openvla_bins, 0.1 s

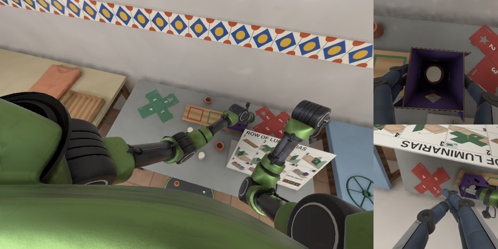R 508 0 653, 19 15 97, -98 1 19, 0, tips 0 27 138, 12 21 154, -12 24 155. L 353 -43 913, 13 -1 99, 96 25 -12, 93, tips 0 55 146, 12 -55 146, -12 -55 147. Base. Camera 908, 0 -44 -90

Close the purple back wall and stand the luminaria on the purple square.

128 128 128 128 128 128 0 128 128 129 128 128 127 128 128 128 128 128 128 128 128 128 230 128 130 128 128 126 128 128 126 128 128 128 128
